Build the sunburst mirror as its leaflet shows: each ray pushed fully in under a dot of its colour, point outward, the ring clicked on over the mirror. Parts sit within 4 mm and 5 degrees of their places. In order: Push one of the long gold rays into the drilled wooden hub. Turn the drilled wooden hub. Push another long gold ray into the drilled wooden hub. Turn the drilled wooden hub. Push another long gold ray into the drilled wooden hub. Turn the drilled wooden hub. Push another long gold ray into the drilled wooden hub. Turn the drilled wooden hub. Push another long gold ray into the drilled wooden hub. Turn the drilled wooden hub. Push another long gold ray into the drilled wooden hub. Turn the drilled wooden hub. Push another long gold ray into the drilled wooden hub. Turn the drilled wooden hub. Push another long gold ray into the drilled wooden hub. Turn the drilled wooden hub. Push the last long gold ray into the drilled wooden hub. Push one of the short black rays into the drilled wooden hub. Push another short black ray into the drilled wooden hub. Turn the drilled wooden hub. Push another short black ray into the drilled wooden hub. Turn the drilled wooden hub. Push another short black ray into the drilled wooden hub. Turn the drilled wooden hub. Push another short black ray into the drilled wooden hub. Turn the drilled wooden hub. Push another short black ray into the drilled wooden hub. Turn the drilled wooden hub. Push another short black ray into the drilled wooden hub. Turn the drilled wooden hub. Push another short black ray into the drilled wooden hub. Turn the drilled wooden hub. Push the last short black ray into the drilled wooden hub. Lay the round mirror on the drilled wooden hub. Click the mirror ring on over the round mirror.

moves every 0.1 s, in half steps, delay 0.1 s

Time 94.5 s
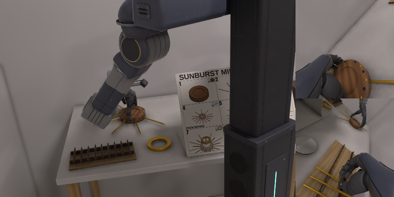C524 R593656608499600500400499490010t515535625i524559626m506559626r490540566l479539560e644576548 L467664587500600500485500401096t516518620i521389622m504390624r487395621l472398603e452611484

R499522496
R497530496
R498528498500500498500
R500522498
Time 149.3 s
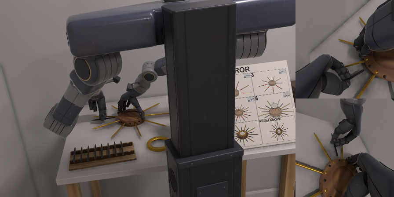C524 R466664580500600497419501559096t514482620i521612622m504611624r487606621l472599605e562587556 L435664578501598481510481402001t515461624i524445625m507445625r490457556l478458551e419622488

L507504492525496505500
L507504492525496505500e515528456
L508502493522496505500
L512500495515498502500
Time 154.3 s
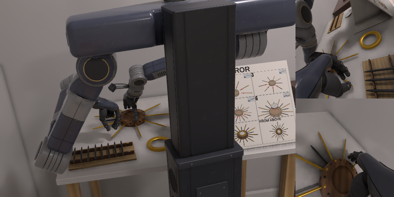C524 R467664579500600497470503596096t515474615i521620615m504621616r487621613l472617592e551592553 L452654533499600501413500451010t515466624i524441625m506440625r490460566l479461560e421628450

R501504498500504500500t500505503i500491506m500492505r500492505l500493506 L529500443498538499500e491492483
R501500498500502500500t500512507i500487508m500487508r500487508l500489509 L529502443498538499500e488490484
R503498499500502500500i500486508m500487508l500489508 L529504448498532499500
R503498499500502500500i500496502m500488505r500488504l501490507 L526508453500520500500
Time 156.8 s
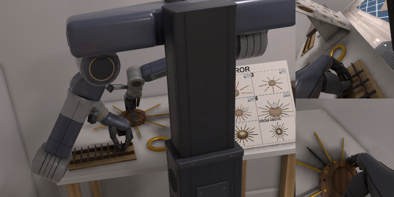C524 R467664579500600497475503597096t515481620i521611622m504610624r487605621l472601604e550592553 L461664515500600500401500484003t515463625i524445626m506444625r490460566l479461560e422627441

Lt501486494i498507497m499505497
Lt501487495r500500497
Lt501490497i499506498m500505498r500500498l501500498
Lt501496499i500502499m500502499r500500501l500499500
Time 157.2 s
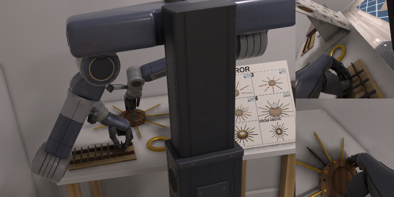C524 R467664579500600497475503597096t515481620i521611622m504610624r487605621l472601604e550592553 L461664515500600500401500484001t515461624i524445626m506444625r490460563l479461557e422627441

Lt500501500i500499500m500499500l500500501
Rt498514503i500485505m501494501 Lt500502500i500497500m500498500
Lt500503500i500496500m500496500
Lt500503500
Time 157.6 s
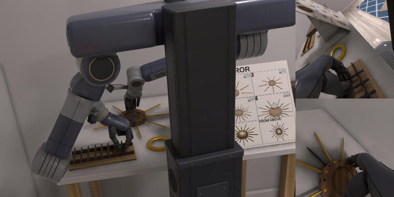C524 R467664579500600497475503597096t515481620i521611622m504610624r487605621l472601604e550592553 L461664515500600500401500484006t515463624i524442626m506442625r490460564l479461557e422627441

Li500497500
Li500499500r500500501l500500501
Lr500500502l500500502
L501502498m500501500
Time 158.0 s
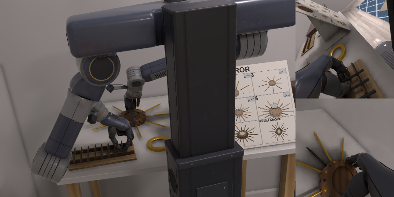C524 R467664579500600497475503597096t515481620i521611622m504610624r487605621l472601604e550592553 L461664515500600500401500484010t515466624i524440626m506440625r490460565l479461559e422627441

L501504498t500497500i500504500m500503500
Lt500495500i500505500m500504500
Li500506500m500504500
Lt500495500i500506500m500504500
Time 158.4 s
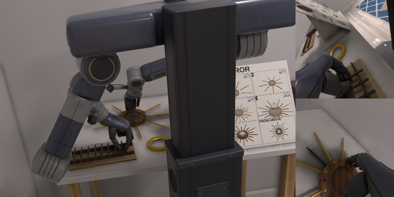C524 R467664579500600497475503597096t515481620i521611622m504610624r487605621l472601604e550592553 L461664515500600500401500484004t515463625i524444626m506443625r490460566l479461559e422627441

Lt500499500i500502500m501500500
Lt501494498i499503498m500502499r500499499
Lt501489495i498505497m500504497r500500497l500500498
Lt502486494i498506497m499505497l501500497
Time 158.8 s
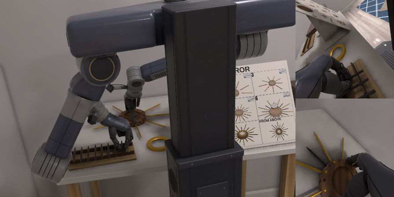C524 R467664579500600497475503597096t515481620i521611622m504610624r487605621l472601604e550592553 L461664515500600500401500484001t515461624i524445625m507444625r491460564l479461558e422627441

Lr500500497
Lt501490497i499505498m499504498
L503498499t500501501i500499500m500499501r500500501l500500501
L503494499t500510503i500493501m501494502r500500502
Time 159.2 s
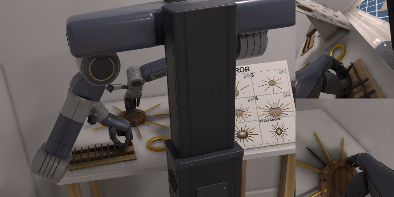C524 R467664579500600497475503597096t515481620i521611622m504610624r487605621l472601604e550592553 L461664515500600500401500484000t515456622i523447625m506446623r491460562l479461557e422627441

L503488499l500500502
L501484498m500496501r500500502l500500502
L500478500
L500470500
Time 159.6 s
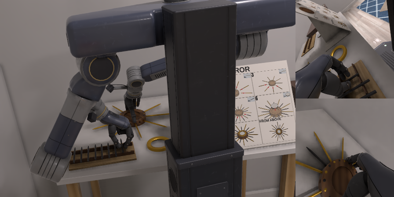C524 R467664579500600497475503597096t515481620i521611622m504610624r487605621l472601604e550592553 L461660515500600500401500484009t515465625i523440626m506441625r491460565l479461559e421627442

L503470499t500501500r499500501
L503476499
Rt499515503i499484505m500495500 L501486498
hold
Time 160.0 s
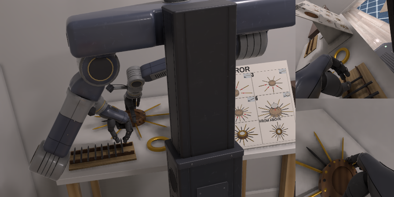C524 R467664579500600497475503597096t515481620i521611622m504610624r487605621l472601604e550592553 L461656515500600500401500484010t515466625i523440626m506441625r490460566l479461559e420627444

hold
L503500499
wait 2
L500516516500502500500
L498532529
L499532522
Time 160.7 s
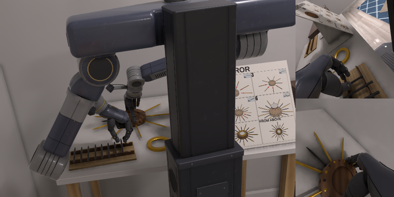C524 R467664579500600497475503597096t515482620i521611622m504610624r487605622l472601604e550592553 L461659519500600500401500484010t515466625i523440626m506441625r490460566l479461559e420627446

L501526507
L501518498
L499512497
Lm500498502
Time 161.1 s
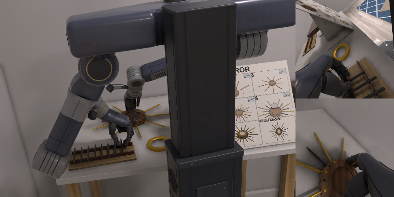C524 R467663579500600497475503597096t515482620i521611622m504610624r487605622l472601604e550592553 L461663520500600500401500485009t515466625i523440626m506443623r490460566l479461559e421628446

Lt500494500i500506500m500501502
hold
Lt500496500i500506500m500501502
Lt500500499i500505499m500502501
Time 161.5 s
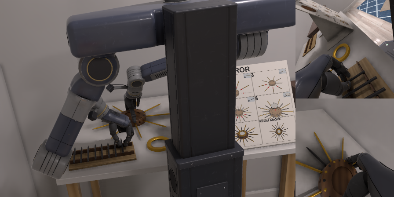C524 R467664579500600497475503597096t515482620i521611622m504610624r487605622l472601604e550592553 L461663520500600501401501485004t515464625i523446626m506444624r490460566l479461559e421628446

Lm501502502
Li500503500
Lm500501502
Lm500502502
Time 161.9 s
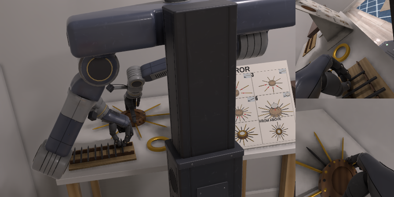C524 R467664579500600497475503597096t515481620i521611622m504610624r487605622l472601604e550592553 L461663520500600501401501485002t515465625i524449626m506448623r490460566l479461559e421628446

Li500502499m500499502
L500500500500500500500t500493498i499504498m500498501r500499499
Lt501491498i499505499r500499498l500499498
Lm500499500r500500497l500500497
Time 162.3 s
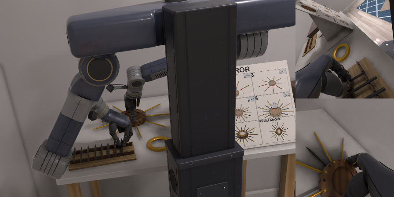C524 R467664579500600497475503597096t515481620i521611622m504610624r487605622l472601604e550592553 L461662520500600501401501485000t515463624i523451625m506449624r490460565l479461559e421628446

Lr500500497
L503500499t500495498m500501499r500500497l500500498
Lm500500501l501499498
L501500498r500499498
